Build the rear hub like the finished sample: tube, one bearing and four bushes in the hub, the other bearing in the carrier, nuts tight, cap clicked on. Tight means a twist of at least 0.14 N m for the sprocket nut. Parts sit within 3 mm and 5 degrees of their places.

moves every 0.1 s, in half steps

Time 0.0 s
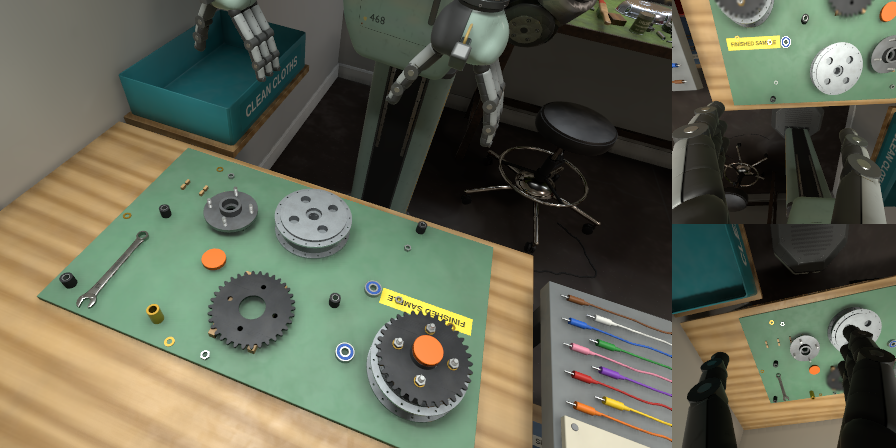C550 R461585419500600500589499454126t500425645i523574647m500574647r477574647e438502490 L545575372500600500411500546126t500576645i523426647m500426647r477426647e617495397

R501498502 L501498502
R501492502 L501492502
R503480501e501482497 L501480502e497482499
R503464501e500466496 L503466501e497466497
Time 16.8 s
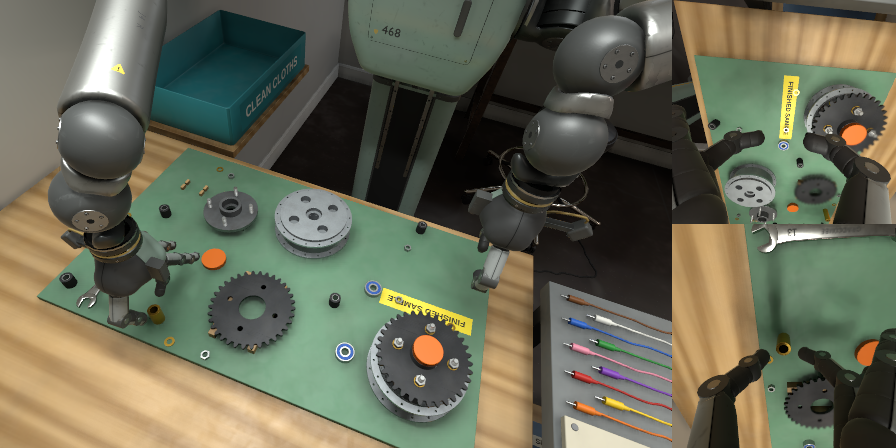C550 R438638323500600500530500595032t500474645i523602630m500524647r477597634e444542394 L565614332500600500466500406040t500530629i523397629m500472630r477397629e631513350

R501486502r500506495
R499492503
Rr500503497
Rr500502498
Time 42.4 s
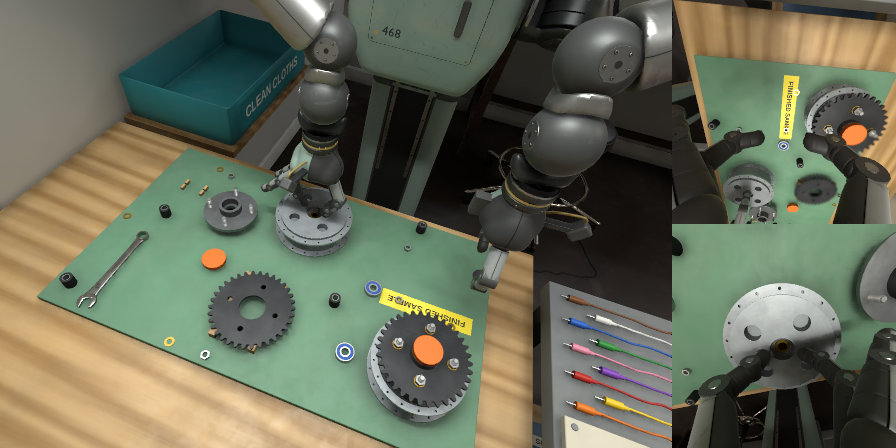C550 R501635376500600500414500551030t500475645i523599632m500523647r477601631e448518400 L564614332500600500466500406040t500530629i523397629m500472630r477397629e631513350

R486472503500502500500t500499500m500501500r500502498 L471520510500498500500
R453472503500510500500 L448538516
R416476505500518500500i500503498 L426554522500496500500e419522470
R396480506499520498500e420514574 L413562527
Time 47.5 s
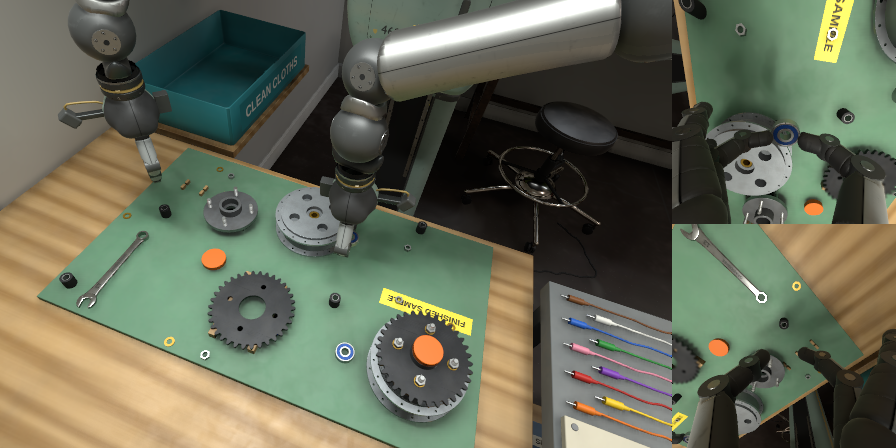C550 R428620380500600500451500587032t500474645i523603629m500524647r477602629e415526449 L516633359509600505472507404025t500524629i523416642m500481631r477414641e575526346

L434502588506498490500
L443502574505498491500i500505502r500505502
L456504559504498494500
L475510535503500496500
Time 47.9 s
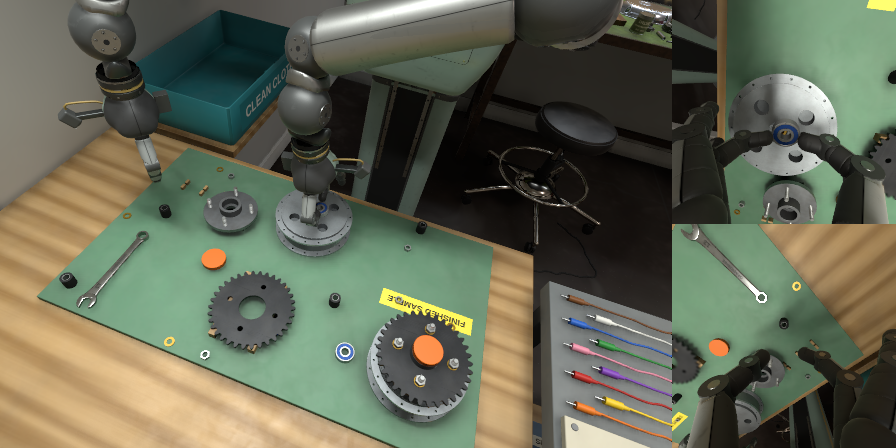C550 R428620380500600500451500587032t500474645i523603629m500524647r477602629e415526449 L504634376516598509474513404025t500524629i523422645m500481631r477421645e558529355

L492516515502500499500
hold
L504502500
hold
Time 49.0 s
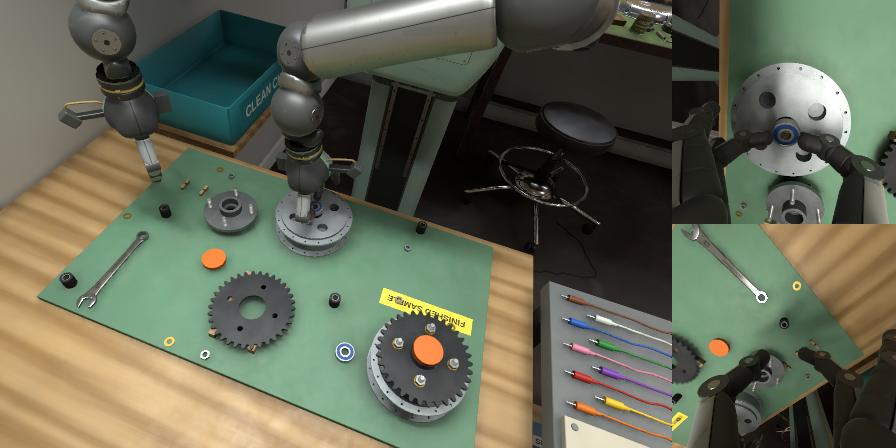C550 R428620380500600500450500587032t500474645i523603629m500524647r477602629e415526449 L502636377516598510475514404025t500524629i523422645m500481631r477422645e556531356

hold
L502502504504498503500
L502504504507498505500
hold
L501502502
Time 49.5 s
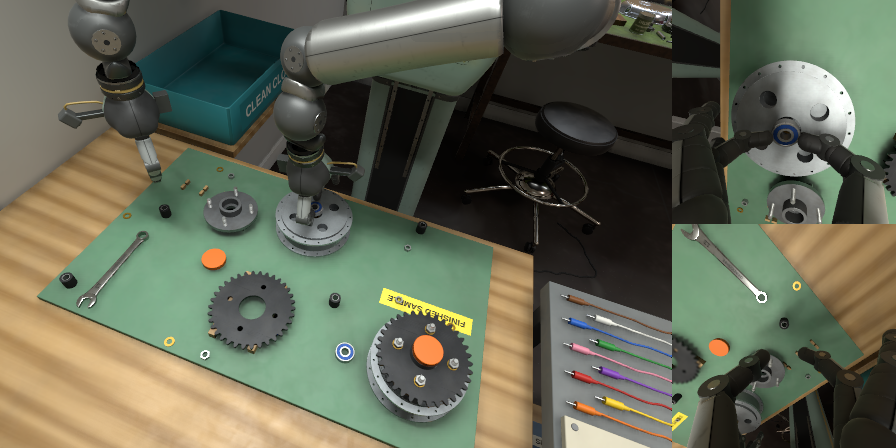C550 R428620380500600500450500587032t500474645i523603629m500524647r477602629e415526449 L502637378514598513475516405025t500524629i523422645m500481631r477422645e558533354

L501504502
L501504502
L502504499
L502502499
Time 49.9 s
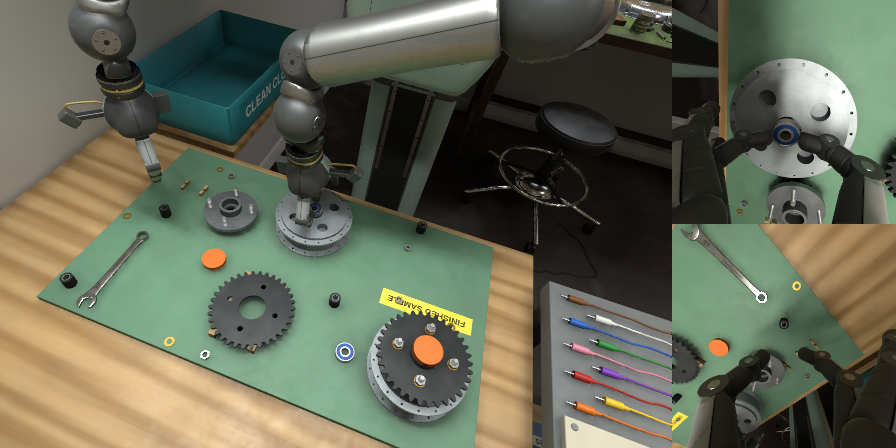C550 R428620380500600500450500587032t500474645i523603629m500524647r477602629e415526449 L502638378514598513475516405025t500524629i523422645m500481631r477422645e557533354

L500502500
hold
L500502500
L500502500499500503500
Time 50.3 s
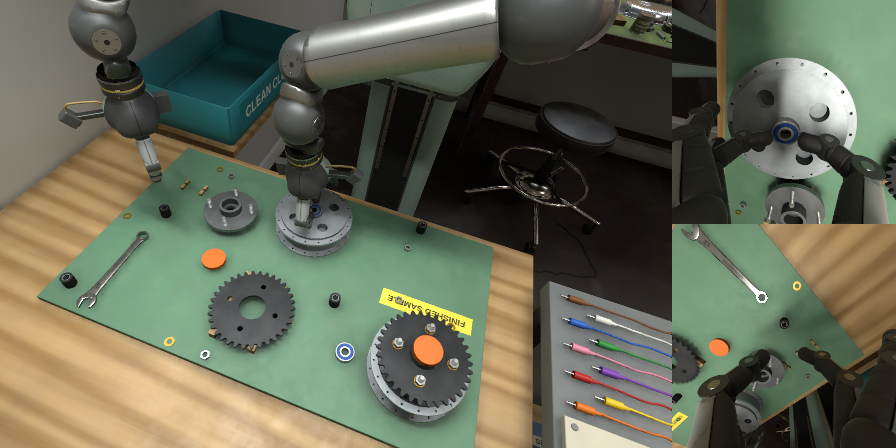C550 R428620380500600500450500587032t500474645i523603629m500524647r477602629e415526449 L502639377514598513475516405025t500523629i523422645m500481631r477422645e557534354

R503498501 L500502500497500508500
L501500502493500512500
L503500501492500515500
L505500502492500515500
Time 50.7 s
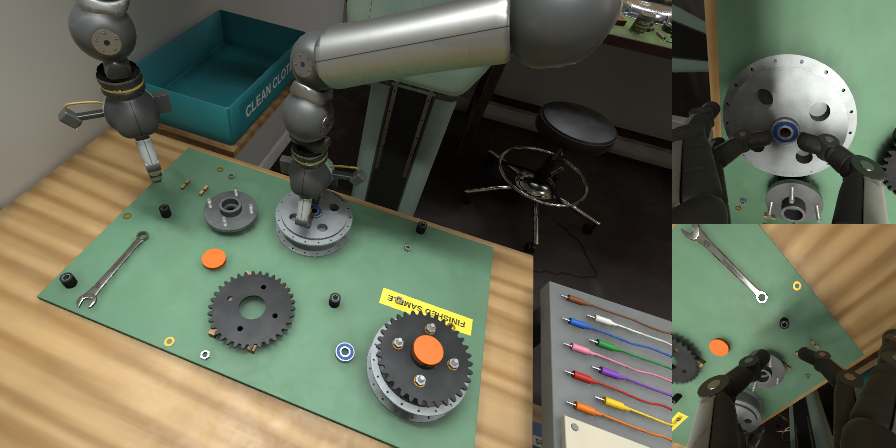C550 R428620380500600500450500587032t500474645i523603629m500524647r477602629e415526449 L501640377506599509474510404025t500523629i523422645m500481631r477422645e560534352

L506500504492500515500
L506500504493500512500
L506500504495500509500
Lt500493497i500501501
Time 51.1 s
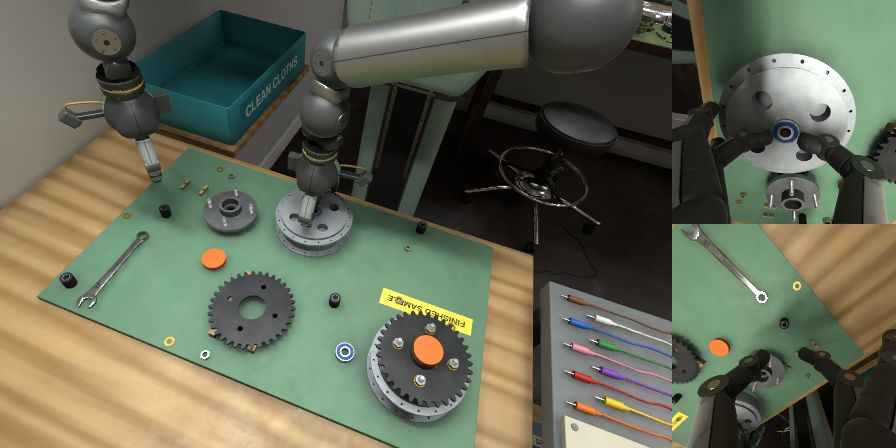C550 R428620380500600500450500587032t500474645i523603629m500524647r477602629e415526449 L502640378497600503473502404025t500523629i523421644m500481631r477422645e564533349

hold
hold
hold
L503492501501500497500
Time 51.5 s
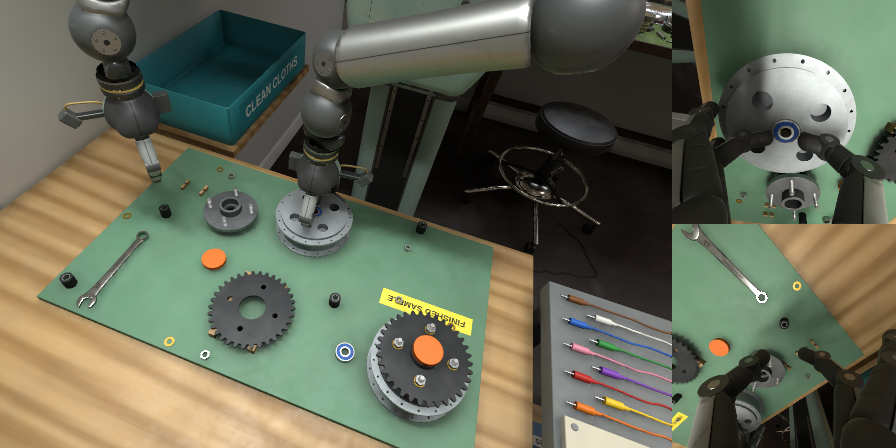C550 R428620380500600500450500587032t500474645i523603629m500524647r477602629e415526449 L502640378497600503473502404025t500524629i523421645m500481631r477422645e564533349

L503486501503500496500
L500486500507500488500
L498488501512500479500
L496490502512500479500
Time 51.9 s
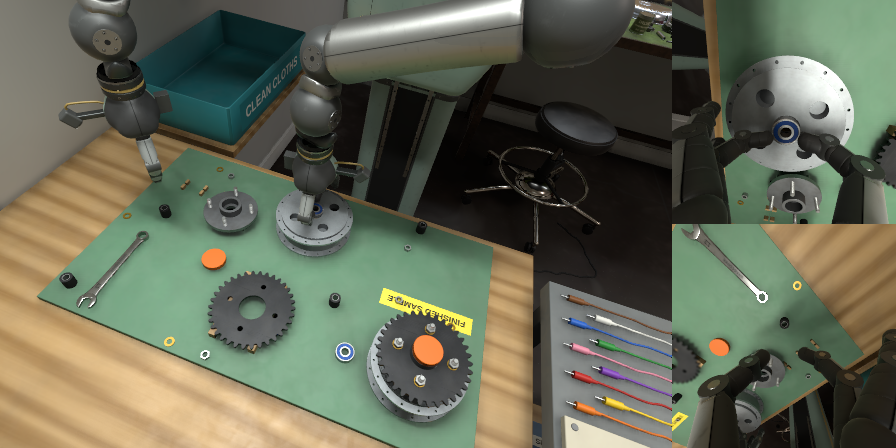C550 R428620380500600500450500587032t500474645i523603629m500524647r477602629e415526449 L502638378506599509474510404025t500524630i523422645m500481631r477422645e561533352

L498492501510500484500
L500496500505500491500
hold
L503498501500500500500
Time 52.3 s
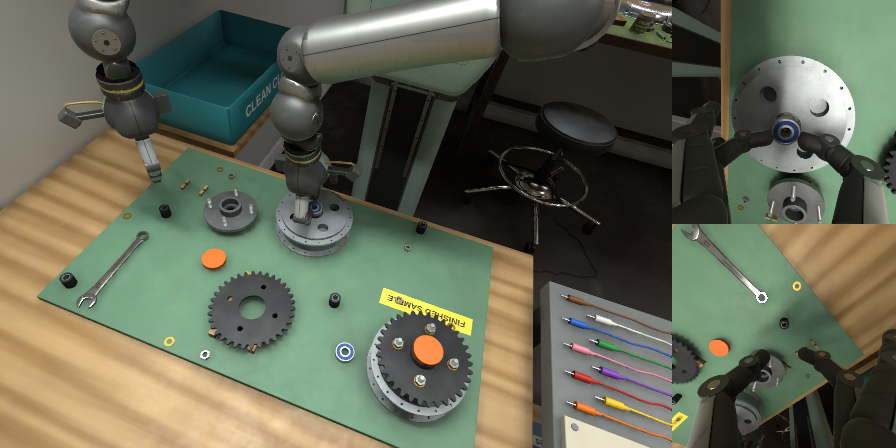C550 R428620380500600500451500587032t500474645i523603629m500524647r477602629e415526449 L501637378514598513475517405025t500524630i523422645m500481631r477422645e557533354

hold
hold
hold
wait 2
L504502503497500499500
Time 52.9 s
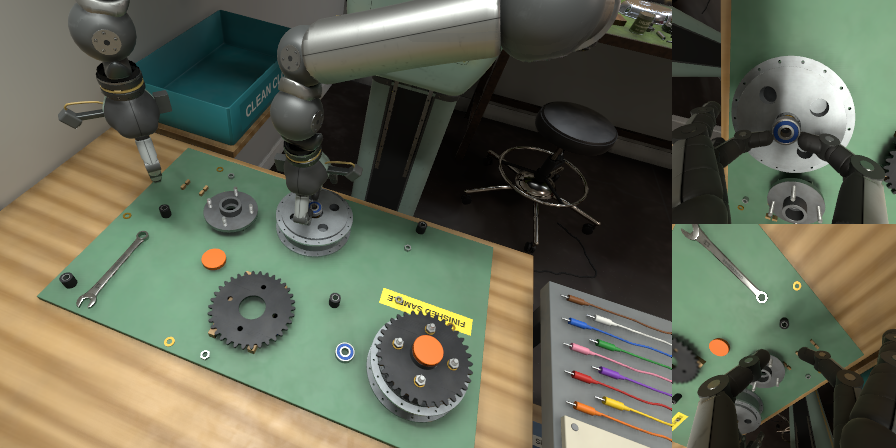C550 R428620380500600500450500587032t500474645i523603629m500524647r477602629e415526449 L501637378514598513475517405025t500524630i523422645m500481631r477422645e557533354

L504506503
L504506503497500499500
L503504501
L502504499
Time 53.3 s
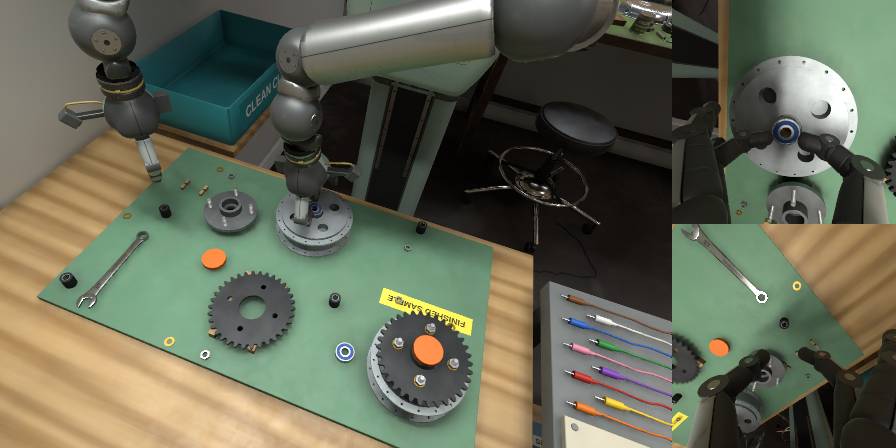C550 R428620380500600500450500587032t500474645i523603629m500524647r477602629e415526449 L501638378515598512475515404025t500524629i523422645m500481631r477422645e556534355

hold
L499502498
L497502499
L497502499
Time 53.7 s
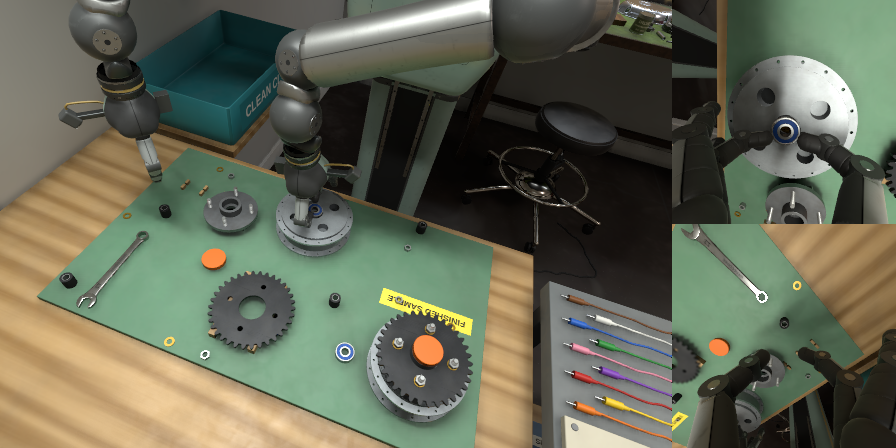C550 R428620380500600500450500587032t500474645i523603629m500524647r477602629e415526449 L501639378515598512475515404025t500523629i523422645m500481631r477422645e555534355

L497502499
L500502500496500506500
L503500501493500512500
L507500501492500515500
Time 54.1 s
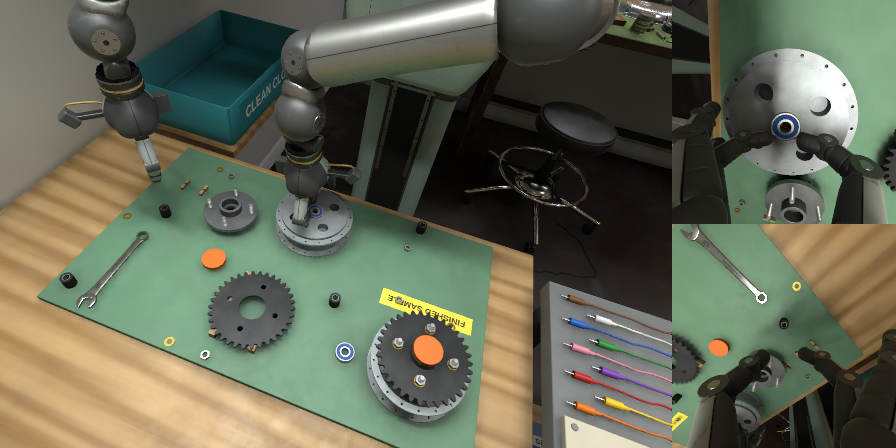C550 R428620380500600500451500587032t500474645i523603629m500524647r477602629e415526449 L500639378509599509474511404023t500522629i523422645m500481631r477422645e557534354

L509500500490500516500
L510500502492500515500
L510502502493500512500e516490492
L510502502e509494496
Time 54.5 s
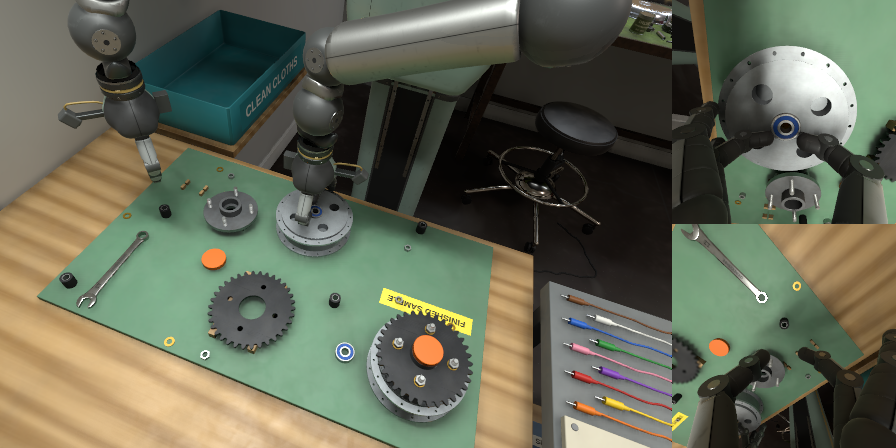C550 R428620380500600500451500587032t500474645i523603629m500524647r477602629e415526449 L500640378499600503473503404023t500523629i523421644m500482631r477422645e562533351

hold
L509500500498500501500
hold
hold
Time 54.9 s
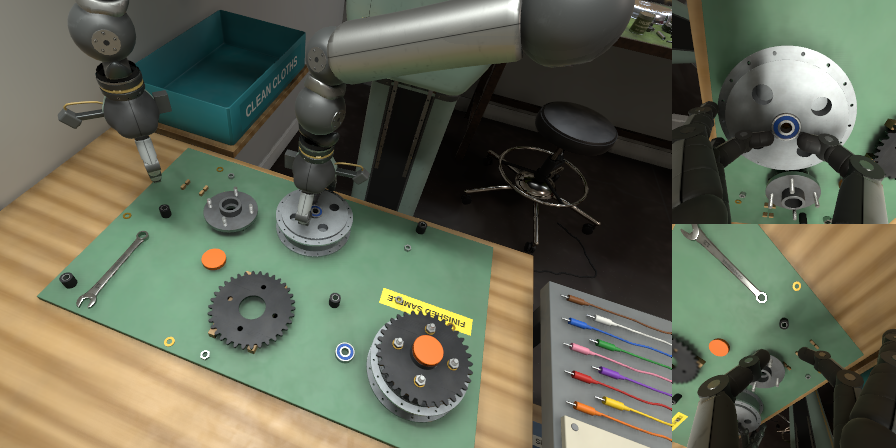C550 R428620380500600500451500587032t500474645i523603629m500524647r477602629e415526449 L500639378498600502473502404023t500523629i523421644m500482631r477422645e562532351

hold
Lt500497498i500501500m500506497
L509500500t500500499i500500501m500501500
Lt500501500i500500501m500499500
L506498499500500500500i500501500
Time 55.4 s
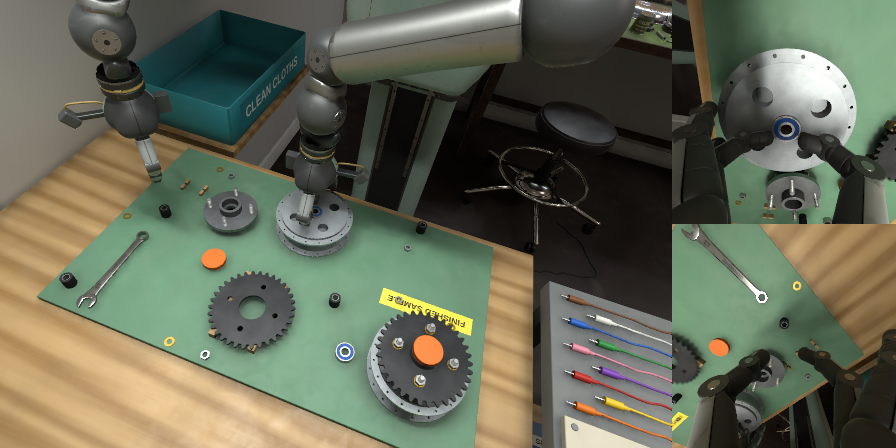C550 R428620380500600500450500587032t500474645i523603629m500524647r477602629e415526449 L501640378498600502473502404025t500524629i523420645m500481631r477422645e562532351

Lt500501500i500501500m500499500
Lt500502500i500499499m500498500
Lt500505500m500494500r500498499
Lt500505500i500488493m500493500r500488494
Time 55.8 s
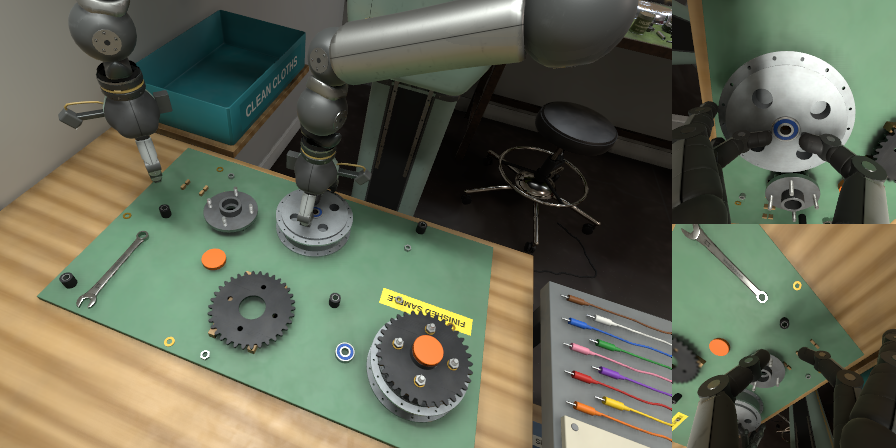C550 R428620380500600500450500587032t500474645i523603629m500524647r477602629e415526449 L501640378499600502473502404029t500525629i523420644m500479631r477422645e562532351

Lt500503500i500485491r500483491
Li500485490r500484490
Li500489492r500489492
Li500491493r500496496
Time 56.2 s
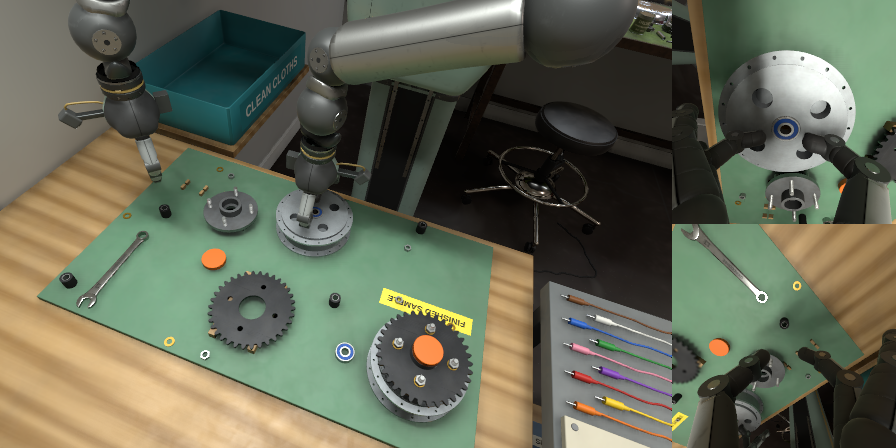C550 R428620380500600500451500587032t500474645i523603629m500524647r477602629e415526449 L501640378499600502473502404037t500528629i523404634m500474631r477405635e562532351

L503496501
R504508503501496502500 L504484500
R504522503501494502500 L512472497
R503540501500494500500 L536470478r500495496
